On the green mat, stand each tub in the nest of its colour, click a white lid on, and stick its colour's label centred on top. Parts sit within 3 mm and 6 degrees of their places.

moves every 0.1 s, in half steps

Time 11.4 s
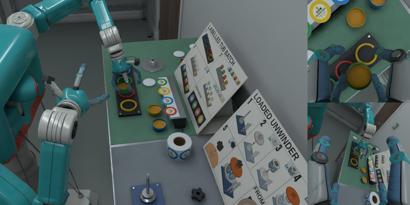C541 R451634419501530595598517494126t500427623i572500623m500572623r428500623e430684349 L476692506530594482521475406076t500544623i543500623m500455624r455500624e426624576

L481498601
L482502599502502500500r506500499
L483508591m500507499r507500499
L487516568
L492520542
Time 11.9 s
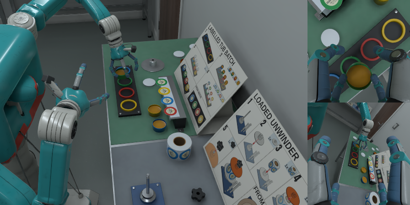C541 R450634419501530595598517494126t500427623i572500623m500572623r428500623e429684349 L472695530530594482520476405075t500544623i543500623m500456623r455500623e407622588

L498512519
L499502506500500500500
Lm500508499
Lr508500499
L500500500
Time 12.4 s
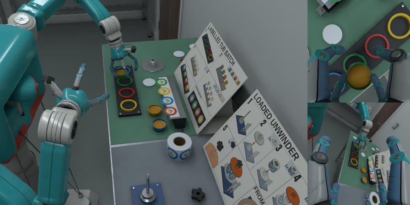C541 R451634419501530595598517494126t500427623i572500623m500572623r428500623e429684349 L471697533530594482520476405075t500544623i543500623m500456623r455500623e405623589

L509514502
L516528507e517508495
L514534508r508500500
L507530505
L500526502m500508499
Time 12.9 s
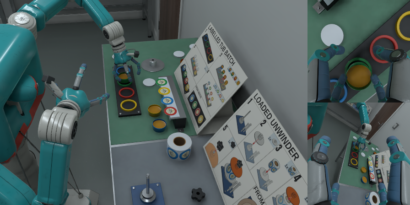C541 R451634419501530595598517494126t500427623i572500623m500572623r428500623e429684349 L474704534530594482520476405075t500544623i543500623m500456623r455500623e409625588

L500518500t500504500i505500500m500504500r504500500
L500508500t500508500i508500500m500499500r499500500
L498500500m500497500r498500500
Li505500500m500497500r497500500
Lm500496500r497500500
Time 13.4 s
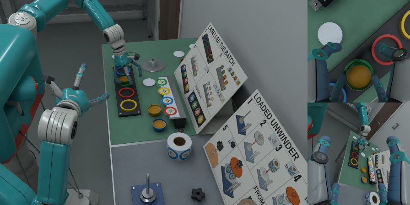C541 R451634419501530595598517494126t500427623i572500623m500572623r428500623e429684349 L474707534530594482520476405085t500551623i550500623m500453623r453500623e410627588

Lm500496500r496500500
Lm500496500r496500500
hold
hold
hold
L500480500t500502500i503500500m500497500r497500500
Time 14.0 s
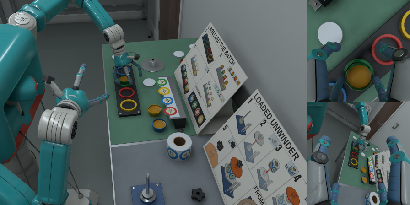C541 R451634419501530595598517494126t500427623i572500623m500572623r428500623e429684349 L474707535530594482520476405090t500552623i551500623m500449623r449500623e410627588

L502462498500498498500
L510452480498488492500t500502500
L523454463499480484500
L532466453498476480500
L533478451498472480500
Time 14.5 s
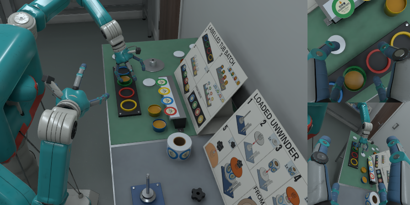C541 R451634419501530595598517494126t500427623i572500623m500572623r428500623e429684349 L479697528541590486529472409094t500554623i554500623m500446623r446500623e412625586

L533486451498472480500
L532490453498472478500e549514470
L528492456498472478500e549516468
L529492458498472478500e549526468
L528492456498472478500e552534463
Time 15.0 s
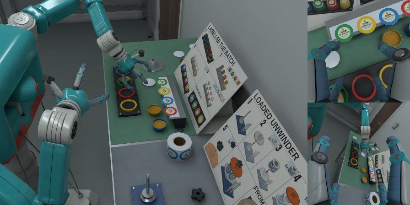C541 R451634419501530595598517494126t500427623i572500623m500572623r428500623e429684349 L489694516560580498546463419094t500554623i554500623m500446623r446500623e425630578

L528494456498472478500e554530453
L528496456498472480500e555530445
L532492455498472478500
L530494454498472478500
L529496452498474478500
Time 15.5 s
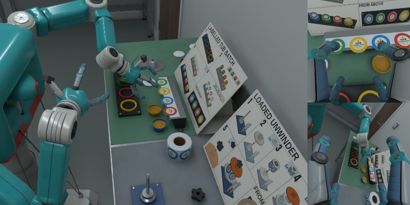C541 R450634419501530595598517494126t500427623i572500623m500572623r428500623e429684349 L498693504573566514557451434094t500554623i554500623m500446623r446500623e440639563

L535496448498474480500
L535498448499474482500
L528500456499480484500
L520504468498488488500
L511502484499494494500
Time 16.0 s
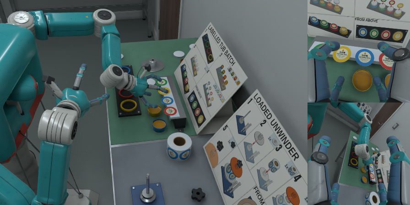C541 R451634419501530595598517494126t500427623i572500623m500572623r428500623e429684349 L507693492579555528560441446094t500554623i554500623m500446623r446500623e449646545

hold
L498496498
hold
L498500500t500499500i499500500m500501500
L498512498
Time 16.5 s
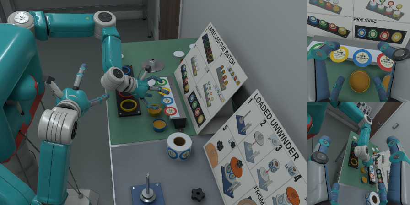C541 R451634419501530595598517494126t500427623i572500623m500572623r428500623e429684349 L507694491579554529560441447094t500553623i554500623m500446623r446500623e449647543

L498528498
L497542496e504508489
L497546496e507502482
L499536496e504506487
L498524498
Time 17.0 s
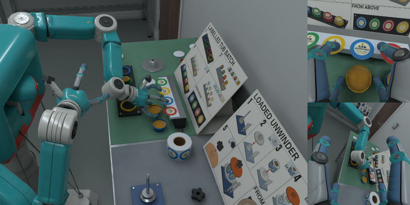C541 R451634419501530595598517494126t500427623i572500623m500572623r428500623e429684349 L507705490579554529560441447093t500553623i553500623m500447623r446500623e450649540

L496514501
hold
hold
Lt500496500i496500500m500504500r503500500
Li495500500m500505500r510500500
Lt500496500i495500500m500505500
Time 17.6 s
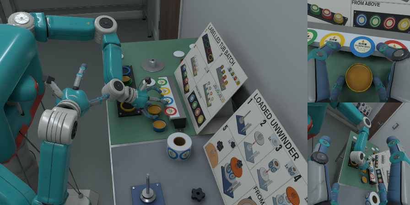C541 R451634419501530595598517494126t500427623i572500623m500572623r428500623e429684349 L507706490579554529560441447088t500550623i551500623m500449623r449500623e450651540

Li495500500m500505500r504500500
Lt500498500i495500500m500505500r503500500
Li495500500
Lt500498500i497500500m500503500
Lt500496500m500499500r500500499
Lt500497500i496500500m500505500r504500499
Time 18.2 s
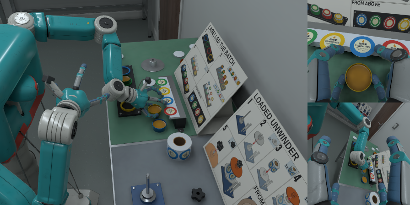C541 R451634419501530595598517494126t500427623i572500623m500572623r428500623e429684349 L507706490579554529560441447079t500546623i544500623m500454623r454500623e450651540

Lt500494500i491500499m500510499r510500499
Lt500492499i486500498m500516498r515500498
Lt500499500i502500500m500501500r501500500
Lt500502500
Li509500501
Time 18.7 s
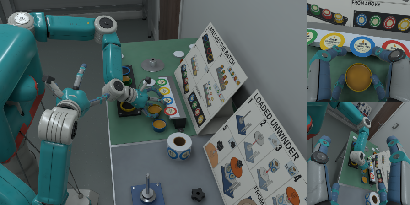C541 R451634419501530595598517494126t500427623i572500623m500572623r428500623e429684349 L507706490579554529560441447074t500542623i541500623m500454623r455500623e450651540

Lm500502500
L498494498t500501500
L491482498m500503499
L480466494m500503499
L466450490500498500500r502500500e507456495
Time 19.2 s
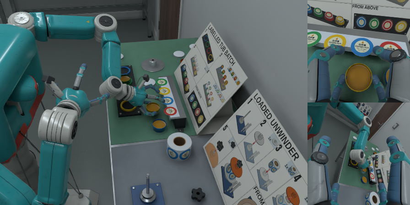C541 R451634419501530595598517494126t500427623i572500623m500572623r428500623e429684349 L504702489579555529561441447075t500543623i543500623m500455623r455500623e450649540

L451440489500494500500m500503500e511430484
L434444494502492500500m500504500r503500500e510422478
L419460501502492500500e506430470
L409476505500490500500r504500500e506436466
Re500500502 L406488508500490500500m500504500e504444456
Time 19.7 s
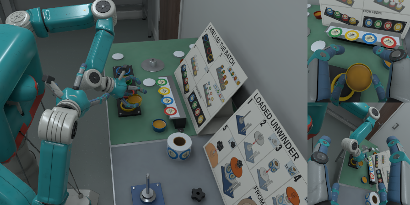C541 R451634419501530595598517494126t500427623i572500623m500572623r428500623e429684349 L484691489577554534564440452075t500543623i543500623m500456623r455500623e452630534

L408496510500490502500m500504501r505500501e503454451
Re500500498 L416502510500490502500e503468451
L434508509e502480457
L456512506502496500500r505500500e501490461
L478504502e502492479
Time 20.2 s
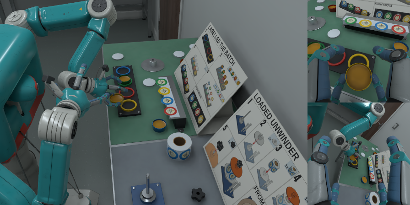C541 R451635419501530595598517494126t500427623i572500623m500572623r428500623e429684349 L467693491575554539567440455075t500543623i543500623m500455624r455500624e453622522

Lm500505499r505500499e500502492
hold
Lr505500499
Lm500505499
hold
L507500505m500506499r505500499e498494500
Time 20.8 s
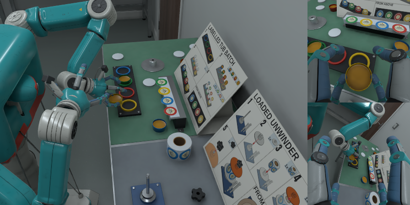C541 R451634419501530595598517494126t500427623i572500623m500572623r428500623e429684349 L466693491574554539567441455075t500543623i543500623m500455623r456500623e453622521

L523508512e496482501
L541514521e496480509
L554520526e498494523
L549526523r506500499e501508524
L527528515
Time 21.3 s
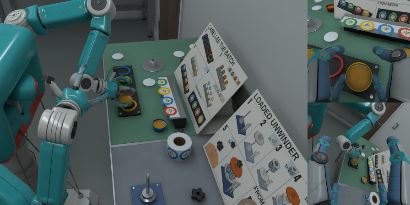C541 R451634419501530595598517494126t500427623i572500623m500572623r428500623e429684349 L477698496574554539567440455074t500543623i544500623m500456623r456500623e452620525

L509524506m500506500
L500516500
L496512499t500508500i508500500m500497500r497500500
L498504500m500496500r496500500
Lm500495500r495500501
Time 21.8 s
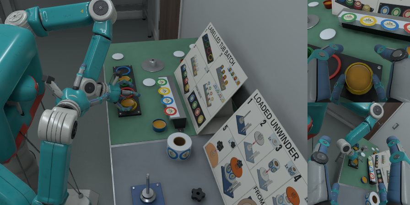C541 R451634419501530595598517494126t500427623i572500623m500572623r428500623e429684349 L479703497574554539567441455082t500549623i548500623m500454623r454500623e453623525

Lm500495500r495500501
Lm500496500r496500500
hold
hold
hold
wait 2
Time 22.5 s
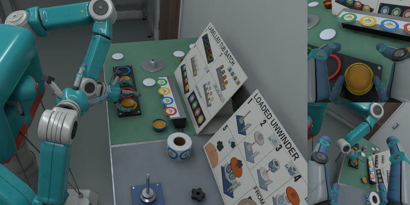C541 R451634419501530595598517494126t500427623i572500623m500572623r428500623e429684349 L479703497574554539567441455089t500551623i551500623m500449623r449500623e453623525

L498478500498500502500t500502500i502500500m500498500r498500500
L498462500497500505500
L492460502490502512500
L485466505481504520500
L481472506476504525500
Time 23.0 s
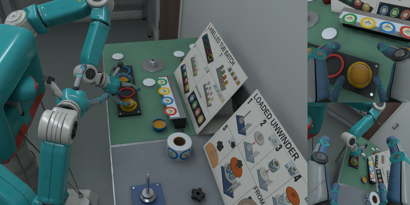C541 R451634419501530595598517494126t500427623i572500623m500572623r428500623e429684349 L476696497568566532573444460093t500553623i553500623m500447623r447500623e449615533

L481474506474504525500e469462569
L481476506474506525500e464466568
L481478506475506527500
L481482506477504527500
L483482507477504527500
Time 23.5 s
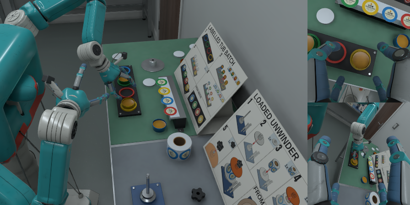C541 R451634419501530595598517494126t500427623i572500623m500572623r428500623e429684349 L471691498550586511584455468093t500553623i553500623m500447623r447500623e440607552

L481480508477506527500
L479480506476506525500
L481482506481504520500
L487486505488502512500
L492490502493500507500
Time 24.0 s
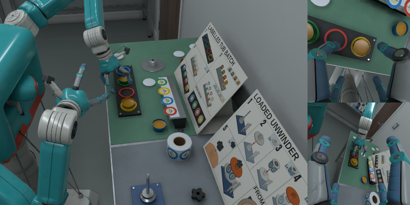C541 R451634419501530595598517494126t500427623i572500623m500572623r428500623e429684349 L466687499534594494589465472093t500553623i553500623m500447623r447500623e430606565

hold
hold
hold
B500500503
B500500512
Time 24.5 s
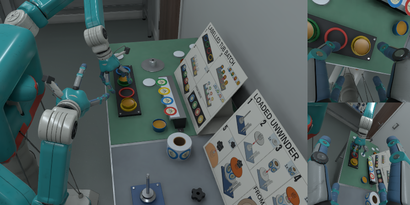C541 R451634419500530595598517494126t500427623i572500623m500572623r428500623e429684349 L466687500533594494590466472093t500553623i553500623m500447623r447500623e430606565

B500500525
B500501538
R496498503 L496498503 B500502549
B500503558
R500498502 B500505565
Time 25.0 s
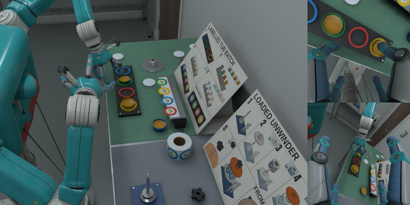C541 R454634433484530594598517511126t500427623i572500623m500572623r428500623e443684359 L456687515534594499593466488093t500553623i553500623m500447623r447500623e412606572

L498496500 B500507570
B500510572
B500512573
L500498500 B500514571
B501517566
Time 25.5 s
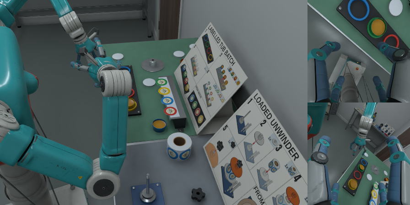C541 R456634456459530586591517537126t500427623i572500623m500572623r428500623e466684382 L435687536533594509593466514093t500553623i553500623m500447623r447500623e377606579

B501519558
B501521549
B502523543
B503525535
B503526521
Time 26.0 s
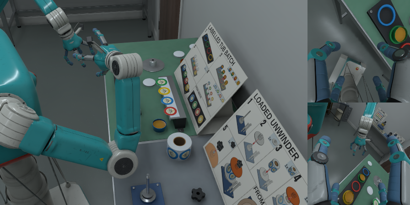C541 R454634470446530578584517551126t500427623i572500623m500572623r428500623e477684400 L421687545531594514590466529093t500553623i553500623m500447623r447500623e354606577

hold
L499496496
R495496497
hold
hold
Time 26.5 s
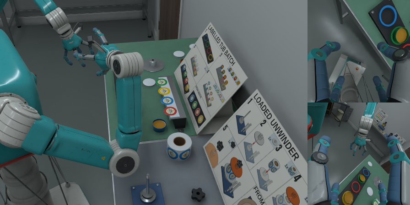C541 R454634470445530578584517552126t500427623i572500623m500572623r428500623e477684401 L421687545531594514589466529093t500553623i553500623m500447623r447500623e352606577

hold
hold
R512512498501508504500t500506500i494500500m500494500r506500500 B500500500
R530530496500520508500t500512500i488500500m500488500r512500500
R542546494498536513500m500489500r511500500
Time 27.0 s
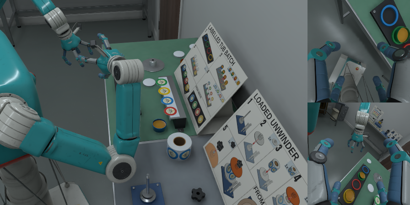C541 R458639470452528583588521543115t500436624i564500624m500564624r436500624e475688398 L419687545531594514589466530093t500553623i553500623m500447623r447500623e351606576

R560562497498552519500t500509499i490500499m500490499r510500499 L502498498
R564568496498560523500t500506500i497500500m500497500r503500500e437568447 L506498499
R556562493499562525500t500506500i496500500m500496500r504500500
R550556496499564525500t500502501i494500501m500494501r506500501
R553558500498564523500t500511501i472500498m500472498r528500498 L496498501
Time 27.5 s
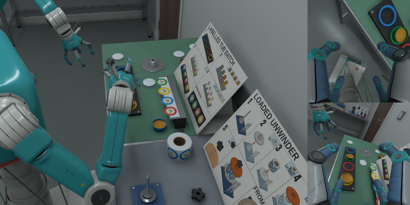C541 R476657469500525597590542489097t500444624i555500624m500555624r445500624e460704385 L421687544531594514589466529093t500553623i553500623m500447623r447500623e353606577

R555558502498562523500t500501500i498500500m500498500r502500500e433544503
R551556500499562525500t500504500i494500500m500494500r506500500
R551554500499564525500t500496499i512500500m500512500r488500500 L496498499
R555556500499564525500
R561562500497564525500m500507499r493500499
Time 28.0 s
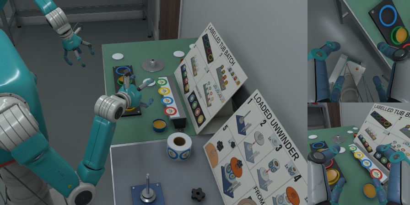C541 R492673469547532582557560444093t500446623i552500624m500552624r448500624e442714391 L420687545531594514589466529093t500553623i553500623m500447623r447500623e353606577

R565566500496564523500
R565570500498558521500
R563570498497548517500
R551558498498528511500e483502518
R535542499
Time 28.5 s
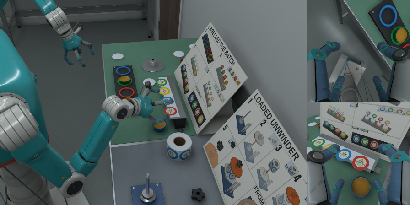C541 R509691469570542557521564426095t500446623i554500624m500554623r446500623e431716403 L420687545531594514589466529093t500553623i553500623m500447623r447500623e353606577

R518522497
hold
hold
hold
hold
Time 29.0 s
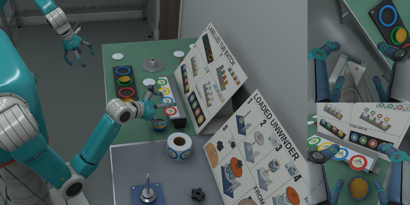C541 R510693469570542557521564426095t500446623i554500624m500554623r446500623e431716401 L421687545531594514589466529093t500553623i553500623m500447623r447500623e353606577

hold
R498496500
R498494500
hold
hold
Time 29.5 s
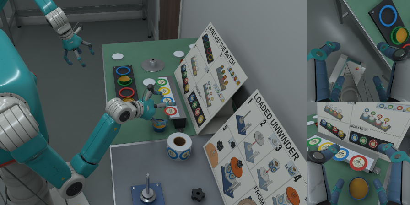C541 R510693469570542557521564426095t500446623i554500624m500554623r446500623e431716402 L420687545531594514589466529093t500553623i553500623m500447623r447500623e353606577

hold
R496514499t500501500i499500500m500499500r501500500
R493530497
R493542497
R495548497e473508479
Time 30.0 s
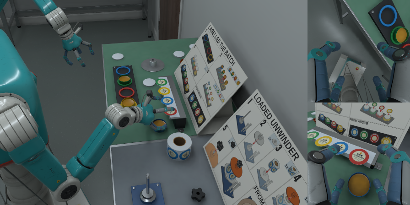C541 R509700469570542557521564426094t500447623i554500623m500554623r446500623e427718400 L420687545531594514589466529093t500553623i553500623m500447623r447500623e353606577

R496540499e480506481
R498528498e488504488
Re493502495
R500502500
hold
